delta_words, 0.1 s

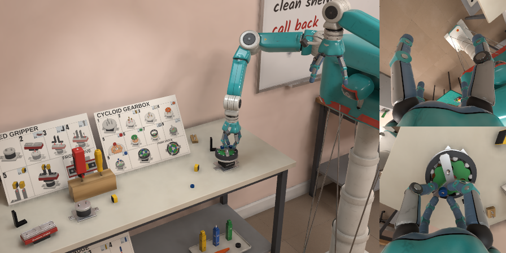R 179 1045 1861, 0 100 0, -48 0 88, 29, tips 0 -22 124, 21 0 123, 0 21 123, -21 0 123. L 453 544 1433, 0 100 0, -53 0 85, 126, tips 0 73 123, 73 0 123, 0 -73 123, -73 0 123. Base. Camera 1151, -1 45 89, 100 1 0

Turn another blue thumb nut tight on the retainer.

R up 1 away 1 ccw 28 close 1i500500500m500500500r501500500 L away 1
